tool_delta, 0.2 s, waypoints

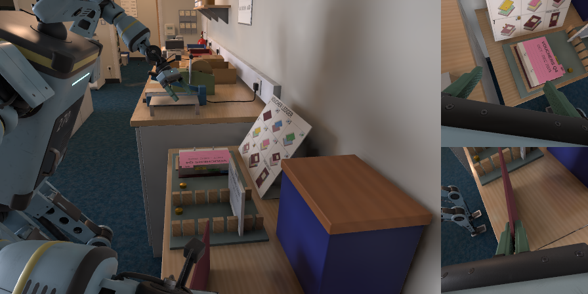R -49 464 372, 10 70 71, 99 0 -13, 5. L -162 326 1274, 60 76 -25, -38 0 -92, 110. Base. Camera 591, 0 41 91, 100 -1 0

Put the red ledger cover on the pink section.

R502500498500500500495 L500500500
